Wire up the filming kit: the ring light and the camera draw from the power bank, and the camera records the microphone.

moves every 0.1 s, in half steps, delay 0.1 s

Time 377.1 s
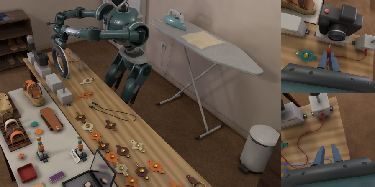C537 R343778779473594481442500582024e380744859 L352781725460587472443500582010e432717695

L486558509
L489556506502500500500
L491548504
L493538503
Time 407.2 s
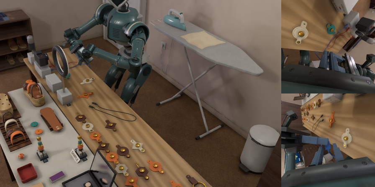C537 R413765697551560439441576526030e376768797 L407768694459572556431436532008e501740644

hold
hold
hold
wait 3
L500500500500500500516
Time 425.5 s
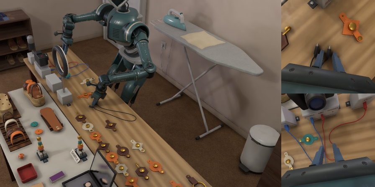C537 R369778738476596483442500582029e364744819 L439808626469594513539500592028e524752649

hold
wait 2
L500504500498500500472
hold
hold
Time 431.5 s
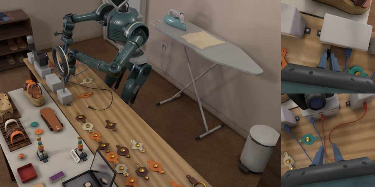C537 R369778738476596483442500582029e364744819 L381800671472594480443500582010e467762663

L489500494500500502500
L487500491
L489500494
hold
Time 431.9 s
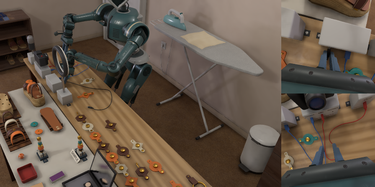C537 R369778739476596483442500582029e364744819 L380800670472594481443500582010e466761663

L493500496497500504500
hold
hold
L487500491
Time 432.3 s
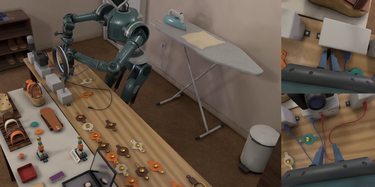C537 R369778739476596483442500582029e364744819 L380800670472594480443501582010e466761663

L482500488499500504500
L480498488497500505500
L480498486e494490499
L479498485
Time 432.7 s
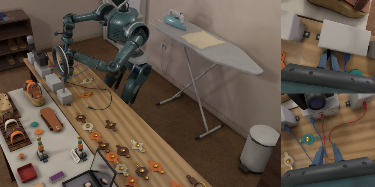C537 R369778739476596483442500582029e364744819 L379800669472594480443501582010e465761664

hold
hold
hold
L493498494499500506500
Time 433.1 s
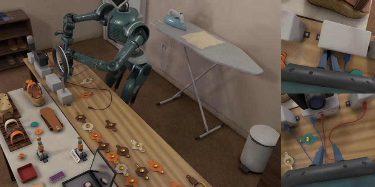C537 R370778739476596483442500582029e364744819 L378800669473594480443501582010e465760664

L502498502499500504500
L505498503500502502500
hold
hold
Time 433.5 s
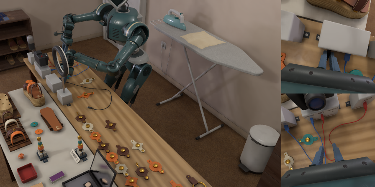C537 R369778738476596483443500582029e364744819 L378800669471594480443500582010e466760663

L503498505500500498518
hold
hold
hold
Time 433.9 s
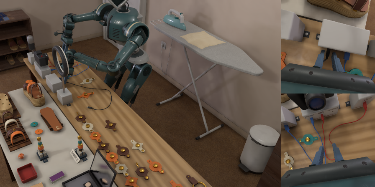C537 R369778739476596483443500582029e364744819 L379799670472594480443500582028e466760663

L502498500
L511482506
L523464507
L539462490500508500500
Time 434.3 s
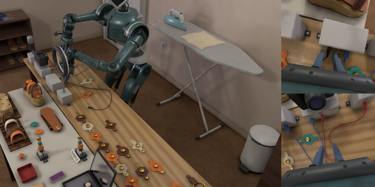C537 R369778739476596483443500582029e364744819 L381797671472594480443500582028e466760663

L552472466500518500500
L560490445500524500500
L563500433500526500500
L562504429500526500500
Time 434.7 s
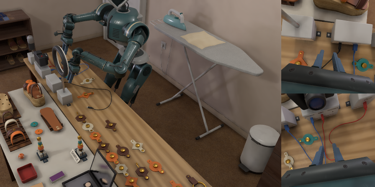C537 R369778738476596483442501582029e364744819 L392792662469594484455500590028e478758655

L562504427500528500500
L562504427500528500500e581476474
L564504427500528498500
L564504429500528498500
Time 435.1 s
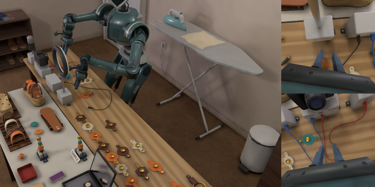C537 R369778738476596483442501582029e364744819 L406793646466594491475500597028e496755648

L564504429500528500500
L562504429500526500500
L562504427498526500500
L562504427498528500500
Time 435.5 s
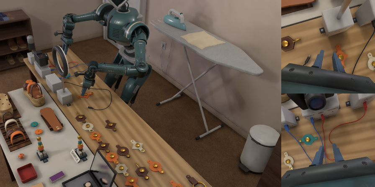C537 R369778739476596483442501582029e364744819 L421793630466594499496500600028e511750646

L563504431500528500500
L553504441500524500500
L540504455498518500500
L521502476498510500500
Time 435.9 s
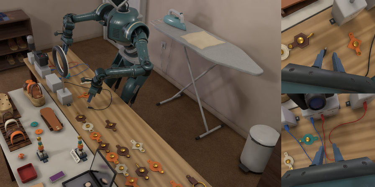C537 R369778738476596483442500582029e364744819 L433794616466594505515500599028e519747646

hold
hold
L500500500
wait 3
L496530501500506498500
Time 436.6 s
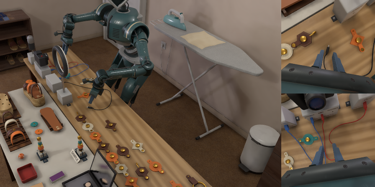C537 R369778739476596483443500582029e364744819 L435794614466594506518500598028e519746646

L494556501500510498500
L494560501500508500500
L498546502
L500530502500500500500
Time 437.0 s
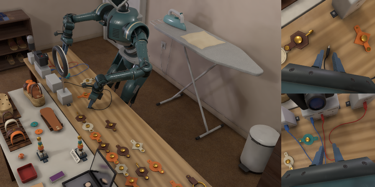C537 R369778738476596483442500582029e364744819 L434803614467594508523500597028e517750647

L500518500
L500510500
hold
hold
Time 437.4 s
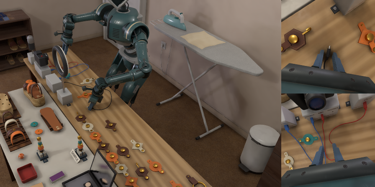C537 R369778739476596483442500582029e364744819 L434808614467594508523500597028e517751647

hold
hold
L500502500500500500472
hold
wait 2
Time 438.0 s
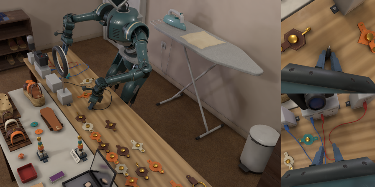C537 R369778739476596483443500582029e364744819 L434808614467594508523500597013e517751647

hold
hold
L500490500
L500466500
L498436502500498500500
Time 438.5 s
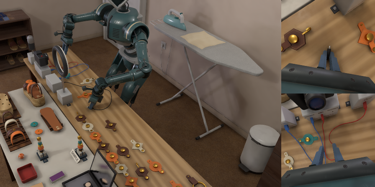C537 R369778739476596483443500582029e364744819 L434807614467594508523500597010e517751647

L495414505500494500500
L489410514500484500500e504468491
L480420527502472500500
L475432534502466500500
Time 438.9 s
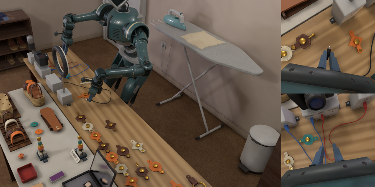C537 R369778738476596483443500582029e364744819 L433791616466594505517500599010e518745646

L472438535500464500500
L474448536500462500500
L474460536502462500500
L474470536502464500500
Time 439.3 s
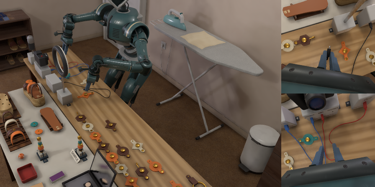C537 R369778739476596483443500582029e364744819 L427777623466594496489500599010e516743645

L474482536500464500500
L474490536500462500500
L474500536502462500500
L475506532502466500500
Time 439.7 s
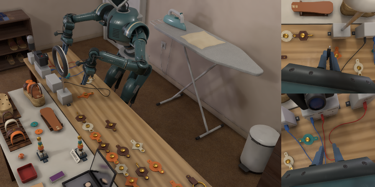C537 R369778739476596483443500582029e364744819 L421772631469594487462500592010e509743644

L481506525500474500500
L489504516500482500500
hold
L500502502
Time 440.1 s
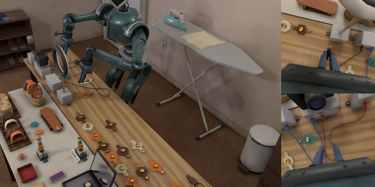C537 R369778739476596483442500582029e364744819 L417773637472594481443500582010e503745645

hold
L500500500
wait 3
L486512509
L472524519
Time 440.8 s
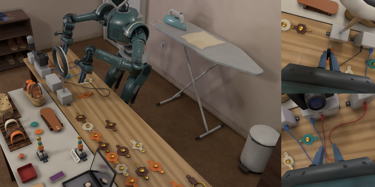C537 R369778739476596483443500582029e364744819 L417773637472594481443500582010e503746645

L460538525
L456548528
L465556521
L479558514e488518508
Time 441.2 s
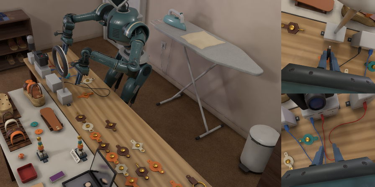C537 R369778739476596483443500582029e364744819 L409781642472594481443500582010e496750647

L486558509
L488558508
L491550506
L493538505
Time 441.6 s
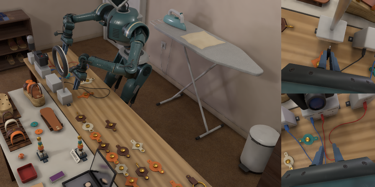C537 R369778739476596483443500582029e364744819 L405794644472594481443500582010e494754649

L498520502
hold
L500500500
hold
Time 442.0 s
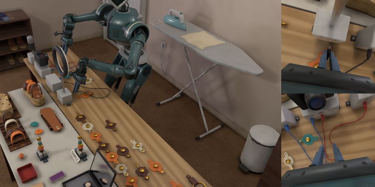C537 R369778739476596483442500582029e364744819 L404800645472594481443500582010e493757650

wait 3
L498500489500498502500
L498500479
L496500481498500502500
L490500488
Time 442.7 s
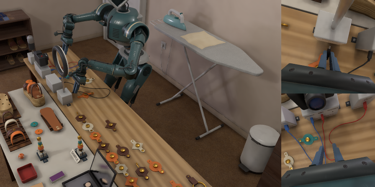C537 R369778739476596483442500582029e364744819 L404800643472594480442500582010e494756650

L489500494500500500500
L491498492
L490498490
L486498491498500502500
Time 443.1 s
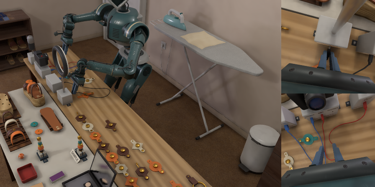C537 R369778739476596483443500582029e364744819 L402800641471594480442500582010e492756650

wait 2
L493498496499500504500
hold
L491498494
L487498491
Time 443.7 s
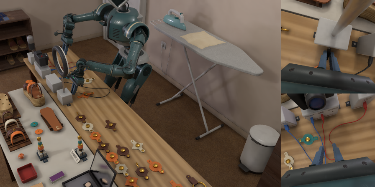C537 R369778739476596483442500582029e364744819 L401800640472594480442500582010e491756650

L482498488497500505500
L478498487
L478498487497500505500
hold
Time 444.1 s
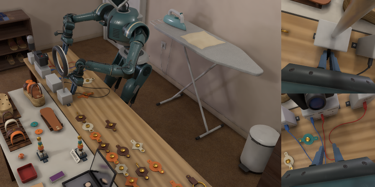C537 R369778739476596483442500582029e364744819 L400800639472594480442500582010e490756650

hold
L491498494497500505500
L502500502499500504500
L504500503
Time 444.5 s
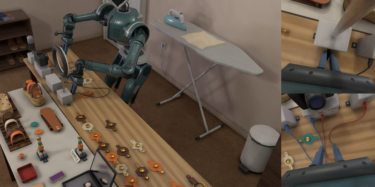C537 R369778739476596483442500582029e364744819 L400800639472594480442501582010e489756650

hold
hold
hold
L501498504500502498520
hold
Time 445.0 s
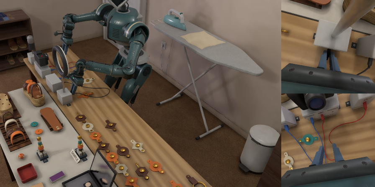C537 R369778738476596483443500582029e364744819 L400800639471593479442500582010e491756650

L502500502500500500500
L502502498
hold
hold
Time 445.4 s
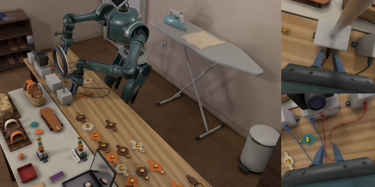C537 R369778739476596483442500582029e364744819 L401800640471594480443500582030e491756650

L505490505
L513476509
L521460515
L532448523
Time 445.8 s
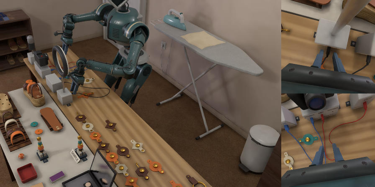C537 R369778738476596483442500582029e364744819 L402797640471594480442500582030e492756650

L541442527
L547442530e533474486
L548444534
L548444534
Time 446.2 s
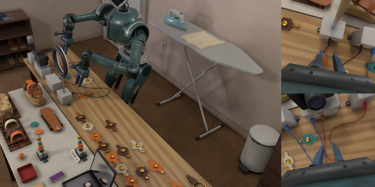C537 R369778738476596483442500582029e364744819 L410785646471593479443500582030e498751647

L545450530
L536458524
L523472517
hold
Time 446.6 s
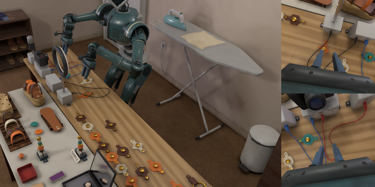C537 R369778739476596483442500582029e364744819 L420774653471593479442500582030e504747645

L502498500
hold
hold
hold
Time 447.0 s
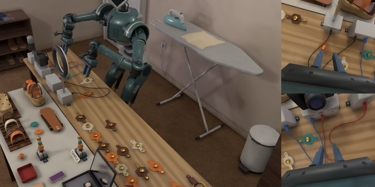C537 R369778739476596483443500582029e364744819 L421772654471594480443500582030e504746645

hold
hold
hold
hold
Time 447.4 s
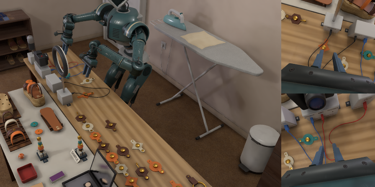C537 R369778739476596483443500582029e364744819 L421772654471594480443500582030e504746645

hold
hold
hold
hold
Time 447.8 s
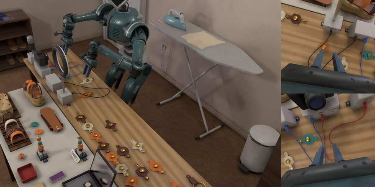C537 R369778739476596483443500582029e364744819 L421772654471594480443500582030e504746645

done
